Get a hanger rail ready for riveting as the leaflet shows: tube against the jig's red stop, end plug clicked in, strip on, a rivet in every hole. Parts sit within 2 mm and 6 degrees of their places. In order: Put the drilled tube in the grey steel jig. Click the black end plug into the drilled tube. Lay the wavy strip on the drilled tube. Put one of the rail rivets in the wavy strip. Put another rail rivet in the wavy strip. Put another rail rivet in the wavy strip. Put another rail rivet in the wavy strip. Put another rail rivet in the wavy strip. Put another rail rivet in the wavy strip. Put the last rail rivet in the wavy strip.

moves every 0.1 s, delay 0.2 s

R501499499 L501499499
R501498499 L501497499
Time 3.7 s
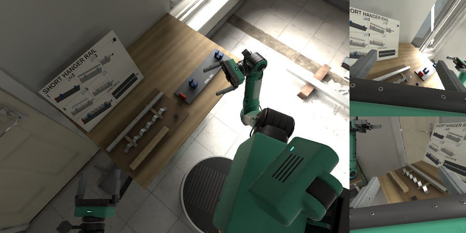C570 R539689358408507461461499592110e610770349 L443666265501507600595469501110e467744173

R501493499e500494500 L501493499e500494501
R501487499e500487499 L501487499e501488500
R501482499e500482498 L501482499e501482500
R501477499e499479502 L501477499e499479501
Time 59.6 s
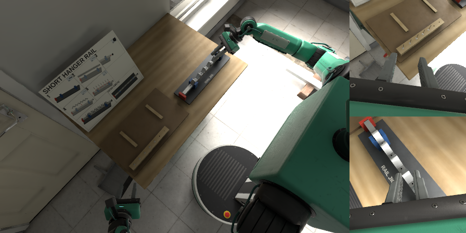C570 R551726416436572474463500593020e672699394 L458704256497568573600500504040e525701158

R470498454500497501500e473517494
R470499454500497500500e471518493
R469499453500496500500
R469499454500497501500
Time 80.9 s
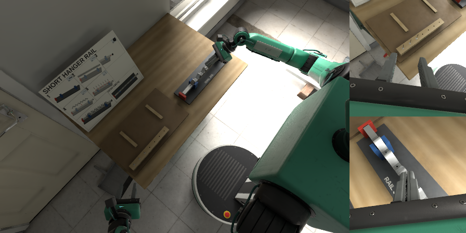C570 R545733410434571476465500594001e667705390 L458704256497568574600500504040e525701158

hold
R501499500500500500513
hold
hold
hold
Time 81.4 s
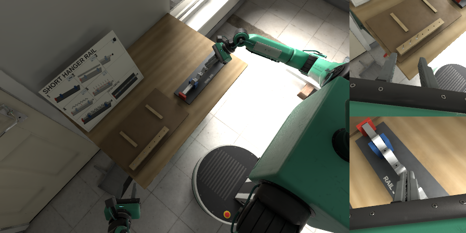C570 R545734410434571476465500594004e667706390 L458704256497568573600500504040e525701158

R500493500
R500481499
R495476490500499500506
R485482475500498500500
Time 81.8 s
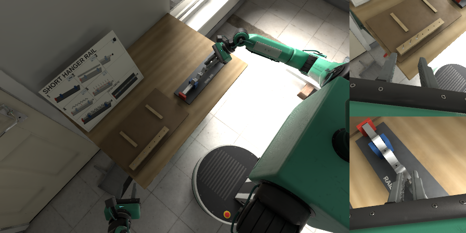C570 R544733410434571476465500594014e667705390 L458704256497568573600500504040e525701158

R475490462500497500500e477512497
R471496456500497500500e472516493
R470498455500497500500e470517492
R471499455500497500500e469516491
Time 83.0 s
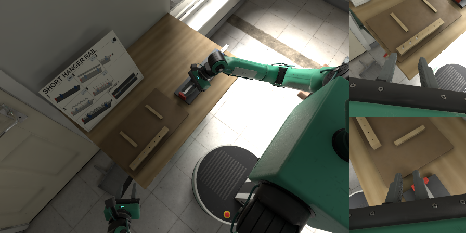C570 R512726362437571468454500589020e633719382 L458704255497568573600500504040e525701158

R472499457500497500500
R472499456500497501500
R472499456500497501500
R472498456500497501500e464502475
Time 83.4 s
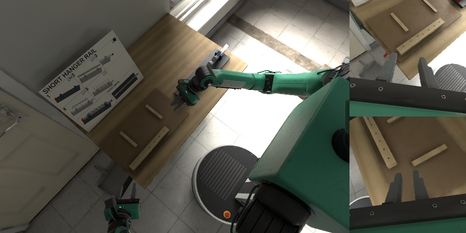C570 R498726343439571465450500587020e617722374 L458704255497568574600500504040e525701158

R472499457500497500500e465500473
R472499456500497500500e465497474
R472499456500497501500e466495475
R472502458500497501500e468495474
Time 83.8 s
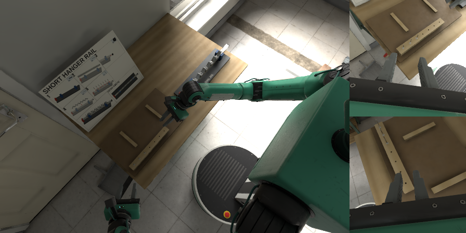C570 R485727323441571462446500584020e602723363 L458704255497568574600500504040e525701158

R472506460
R474513462500499500500
R478516469
R483516477
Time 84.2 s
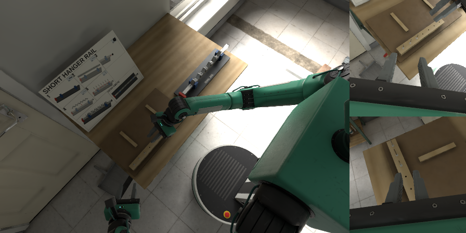C570 R472728304442571460443500582020e588720352 L458704255497568574600500504040e525701158

R490511487500500501500e491495495
hold
R501500501
hold
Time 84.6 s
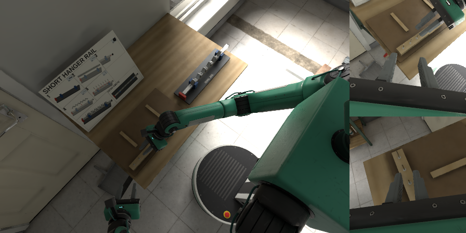C570 R464735293442571459442500582020e581718345 L457704255497568574600500504040e525701158

hold
hold
hold
hold
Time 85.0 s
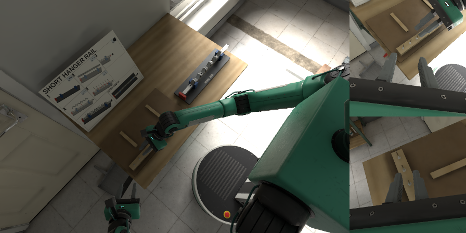C570 R464735294442571459442500582020e581718346 L458704255497568574600500504040e525701158

R502499501
R502499502
hold
hold
hold
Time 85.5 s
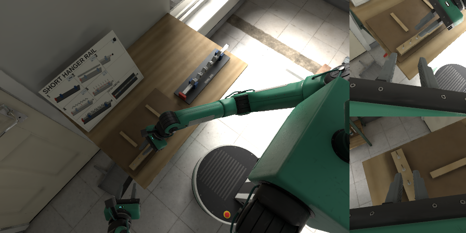C570 R464735294442571459442500582020e581718346 L458704255497568574600500504040e525701158

R501504498
R501510496
R501512497499500500500
R501511499
R501506501
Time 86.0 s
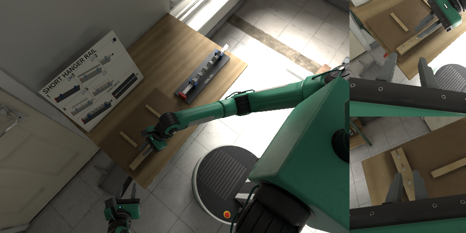C570 R464738293442571459442500582020e582718345 L458704255497568574600500504040e525701158

hold
hold
R501499500500500500480
hold
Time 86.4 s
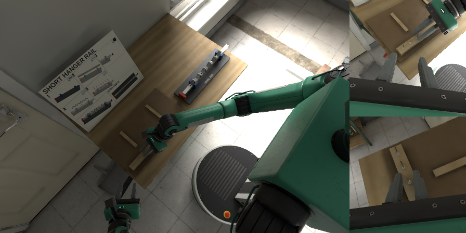C570 R464741293442570459442501582020e582719345 L458704255497568574600500504040e525701158

hold
hold
hold
hold
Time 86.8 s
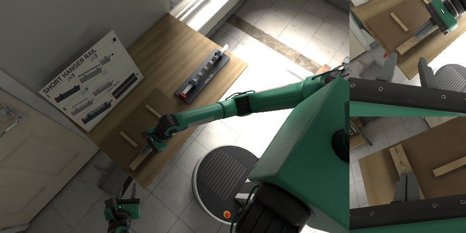C570 R464741293442570459442501582001e582719345 L458704255497568574600500504040e525701158

R502487500
R502475500
R503463503
R507459508e494494507
R518469522500501500500
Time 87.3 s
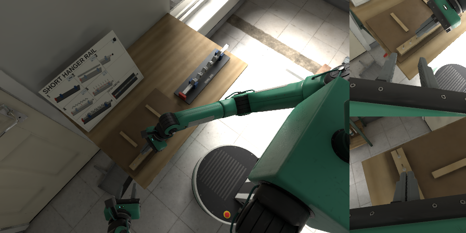C570 R464736293442570459442501582001e581718346 L458704255497568574600500504040e525701158

R529484535500503500500
R535494543500504500500
R535498545500503500500e535510526
R535501544500503500500
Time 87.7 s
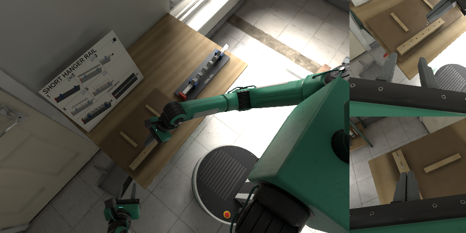C570 R470723302441570460444500583001e585718353 L457704255497568574600500504040e525701158

R534501543500503500500
R534501543500503500500
R535500544500504500500
R536500545500504500500e540500522
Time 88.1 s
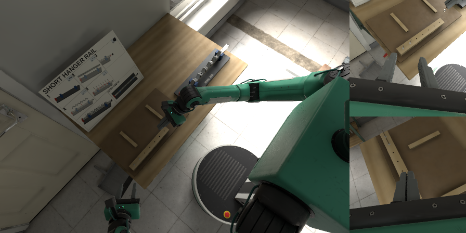C570 R485723321439570463449500586001e601722364 L458704255497568574600500504040e525701158

R535500544500503500500e540499520
R534500543500503500500
R534500544500504500500
R535500544500504500500
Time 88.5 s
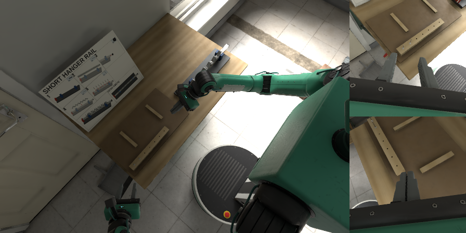C570 R500723340437570467453500588001e618722374 L458704255497568574600500504040e525701158

R535500544500503500500
R534500544500503500500e541488515
R534500543500504500500e540487512
R535500544500504500500e541484512
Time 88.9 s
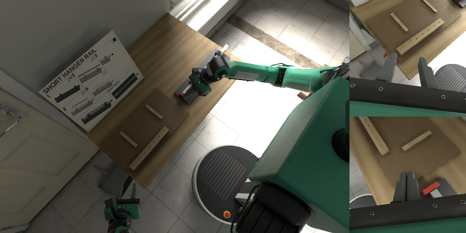C570 R515723360435570470458500591001e637718384 L458704255497568574600500504040e525701158

R534501543500503500500e539482512
R531503543500503500500e535482510
R528507543e530484507
R521508535500501500500
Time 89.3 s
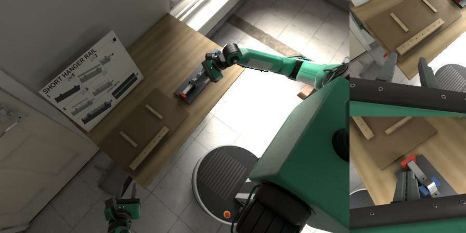C570 R529723378433570474463500593001e655711389 L458704255497568574600500504040e525701158

R513508525
R506505512
R502501503
R501499500
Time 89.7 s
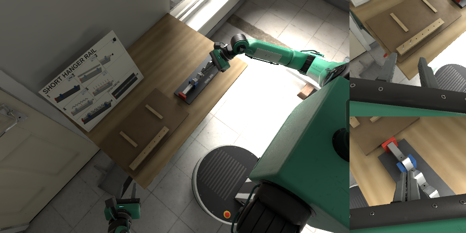C570 R539726394433570475465500594001e665705391 L458704256497568574600500504040e525701158

hold
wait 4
R501500498
hold
hold
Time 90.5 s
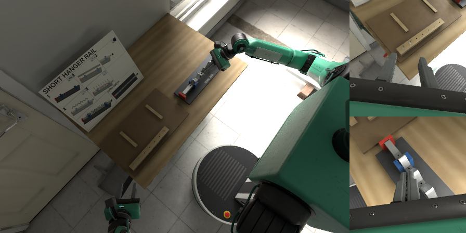C570 R539727395433570475465500594001e666705391 L458704256497568574600500504040e525701158

hold
R497500509
R494501516
R495503515
R498504509
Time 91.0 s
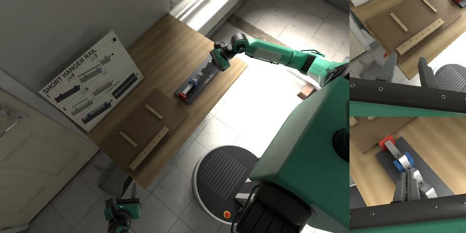C570 R538727396433570475465500594001e665705391 L458704255497568574600500504040e525701158

R499504504500501500500
R500505501
R501505500
R501504499
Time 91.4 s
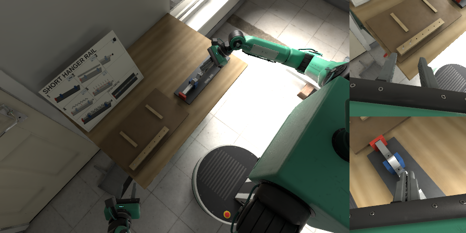C570 R537729401433570475465500594001e663705392 L458704256497568573600500504040e525701158

R501504499
R501504500
R501507500
R501509499
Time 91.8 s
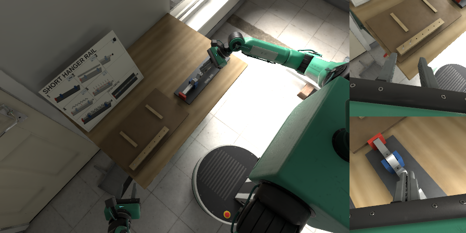C570 R537731401433570475466500594001e663706391 L458704256497568574600500504040e525701158

hold
hold
hold
hold
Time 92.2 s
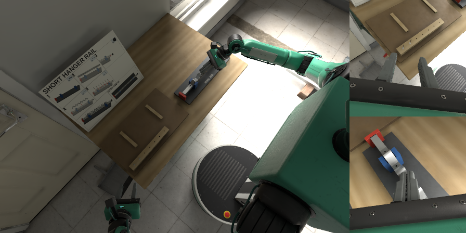C570 R537734401433570475466500594001e663707391 L458704256497568574600500504040e525701158

R500500500500500500513
hold
hold
R501499499
R501492499
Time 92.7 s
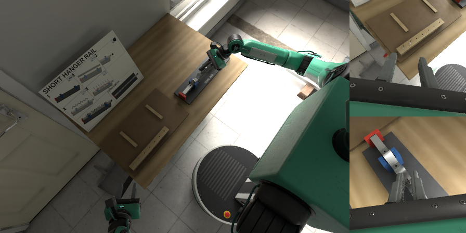C570 R537735401433570476466500594014e663707391 L458704256497568574600500504040e525701158

R501481500
R496476492500499500506
R485482476500498500500
R476490463500497500500
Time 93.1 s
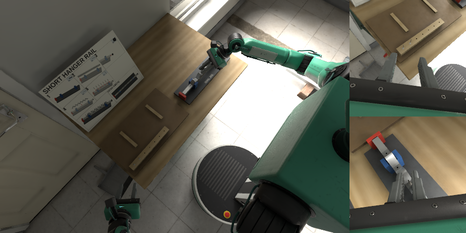C570 R537731401433570476466500594014e663706392 L458704256497568574600500504040e525701158

R472495458500497500500e469517492
R472498457500497500500e467518489
R472498456500497501500e467516488
R472498456500497501500e466514488
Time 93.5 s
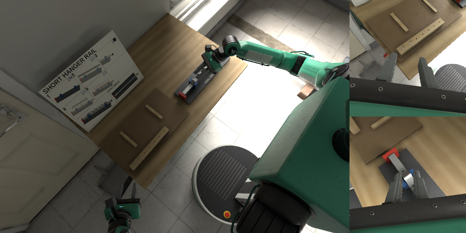C570 R527726387434571473462500593020e653710391 L458704256497568573600500504040e525701158

R472499456500497500500e464513486
R472499457500497500500e464512485
R472499456500497501500e464511484
R472499457500497501500e464510483
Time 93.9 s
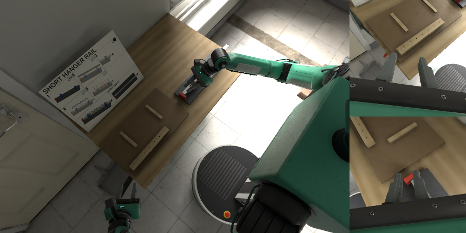C570 R514726368435570470458500591020e638716386 L458704255497568573600500504040e525701158

R472498457500496500500e463508482
R472498457500496500500
R473499457500497500500
R473499457500497501500
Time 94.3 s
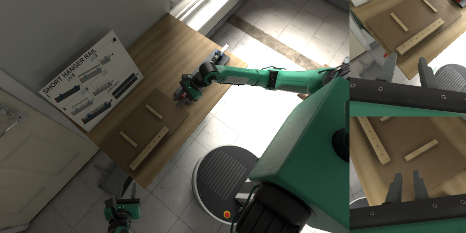C570 R501726349437570467453500589020e622720378 L458704255497568574600500504040e525701158

R473499457500497501500
R473498457500497501500
R472498457499497500500e465499474
R472499458500497500500e466498472
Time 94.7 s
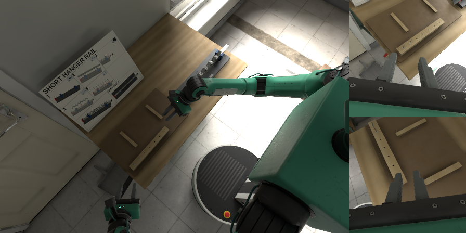C570 R488726330438570464449500586020e607721369 L458704255497568574600500504040e525701158

R473498458500497501500
R473499457500497501500
R473501458500498500500
R473506460500498500500
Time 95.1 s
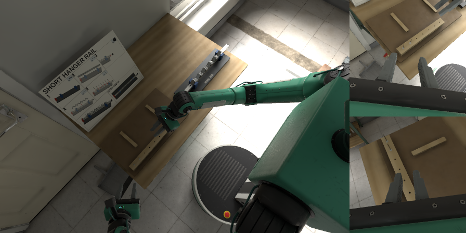C570 R475726311440570461445500584020e592720358 L458704255497568574600500504040e525701158

R474513463e474489479
R478517470e478488487
R484515479e483489493
R491509488e489492498
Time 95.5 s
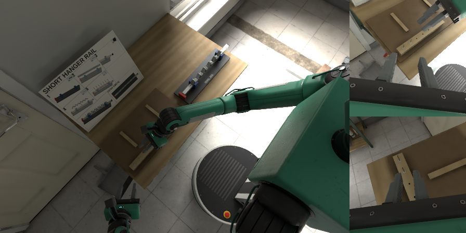C570 R463730293442570459443500582020e579716347 L458704255497568574600500504040e525701158

R497504495
hold
hold
hold
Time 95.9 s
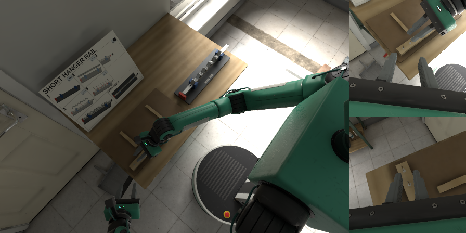C570 R458735287441570459443500582020e574713346 L458704255497568574600500504040e525701158

hold
R502499501
R502499502
hold
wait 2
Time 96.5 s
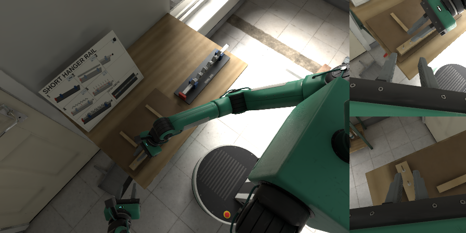C570 R458735287441570459443500582020e574713346 L458704255497568574600500504040e525701158

R501506498500499500500
R501512496
R501514497
R502511499
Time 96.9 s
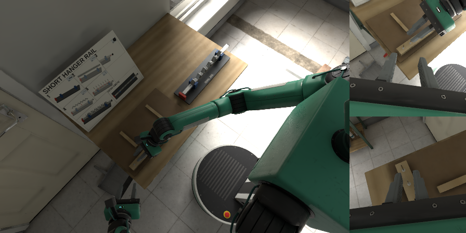C570 R458737287442570458442500582020e574713346 L458704255497568574600500504040e525701158

R502507500
hold
hold
R501498500500500501480
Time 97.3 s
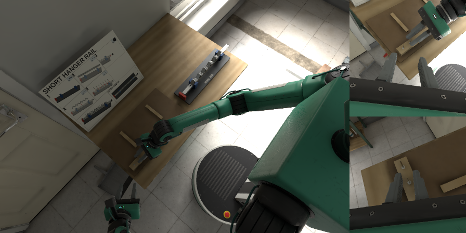C570 R458741286442570458442500581020e575714345 L458704255497568574600500504040e525701158

hold
hold
hold
hold
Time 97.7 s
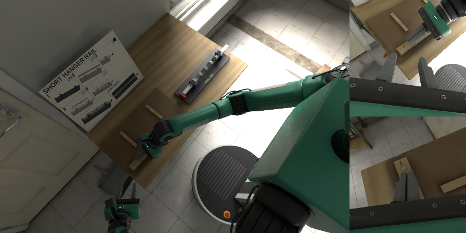C570 R458741286441569458442500581001e575714345 L458704255497568574600500504040e525701158

hold
R502488500
R502476501
R503465503
R506460507
R517469520500501500500
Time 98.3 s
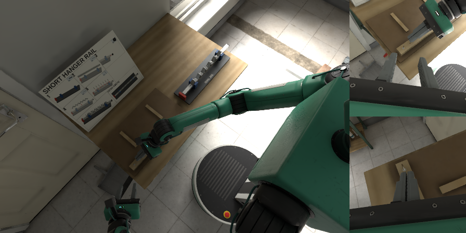C570 R458736286441569458442500581001e575713346 L458704255497568574600500504040e525701158

R528483535499503500500e522508525
R533493542499504500500e530512526
R535498543500504499500e533511528
R534500542500503499500e534509528
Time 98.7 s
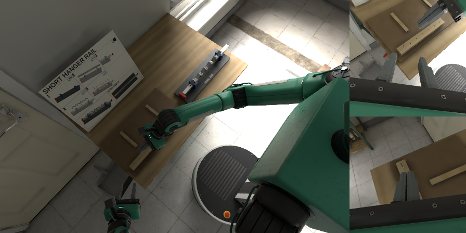C570 R464724295440569460444500583001e578713354 L457704255497568574600500504040e525701158

R534501543500503500500
R534501544500503500500
R535501544500503500500
R534500542500504500500
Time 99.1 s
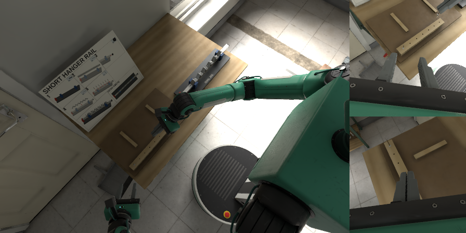C570 R479723313438569463449500586001e593717366 L458704255497568574600500504040e525701158

R534500543500504500500
R533500542500503500500
R533500543500503500500e540496520
R534500542499504499500
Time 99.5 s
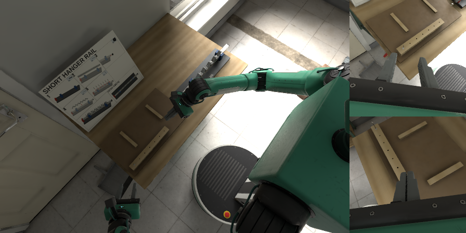C570 R493723332436569467454500589001e611718378 L458704255497568574600500504040e525701158

R535500543500504499500
R534500543500503500500
R533500543500503500500
R533500543500504500500
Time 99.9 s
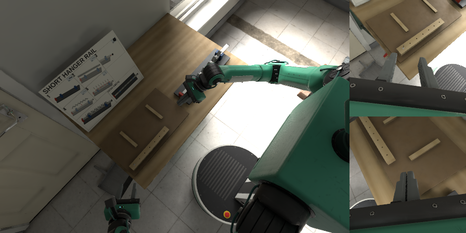C570 R508723351435570470458500591001e629715387 L458704255497568574600500504040e525701158

R533501542500504500500
R531504542500503500500
R527506541
R520508535500501500500
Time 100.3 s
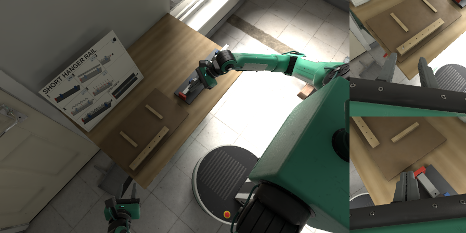C570 R522723370433570474463500593001e648708394 L458704255497568574600500504040e525701158

R513508525
R507505512
hold
hold
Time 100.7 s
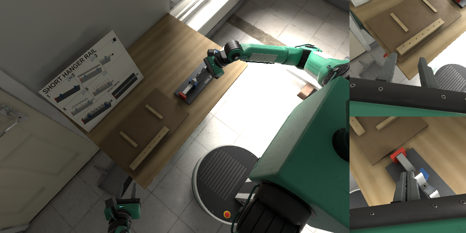C570 R531727385433570474465500594001e660701397 L458704256497568574600500504040e525701158

hold
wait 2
R501500499
hold
hold
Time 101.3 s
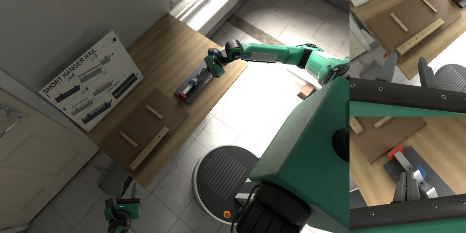C570 R531727386433570475465500594001e660701397 L458704256497568574600500504040e525701158

hold
R497500508
R494500516
R494502515
R497503510
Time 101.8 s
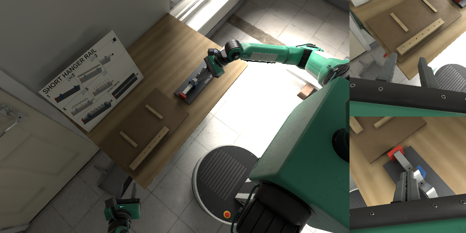C570 R531727387433570475465500594001e660701397 L458704255497568574600500504040e525701158

R499504504
R501505501
R501505499
R501504499
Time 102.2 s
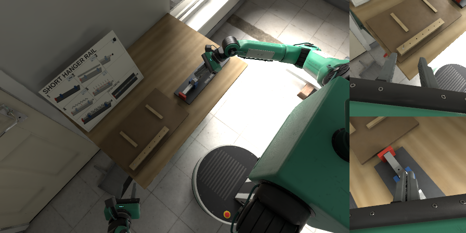C570 R529729392433570475465501594001e658701398 L458704256497568573600500504040e525701158

R501504500
R501505500
R501507499
R501508499
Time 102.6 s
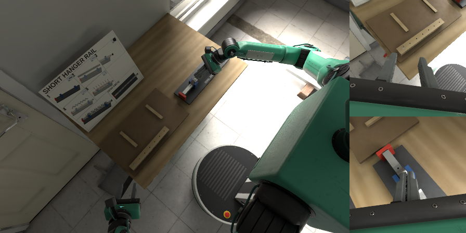C570 R529731392433570475465500594001e658701397 L458704256497568574600500504040e525701158

R501505500
R501502500
hold
hold
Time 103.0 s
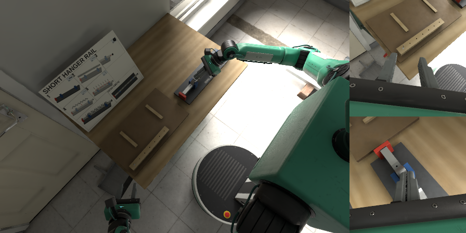C570 R529734392433570475465500594001e658702397 L458704256497568574600500504040e525701158

R501499499500500500513
hold
hold
R501499500
R501497500
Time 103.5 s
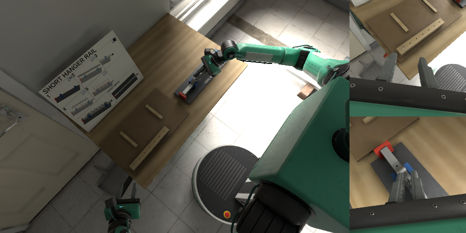C570 R529734391433570475465500594014e658702397 L458704256497568574600500504040e525701158

R500486500
R498476497500500500506
R489478482500499500500
R478487465500498500500
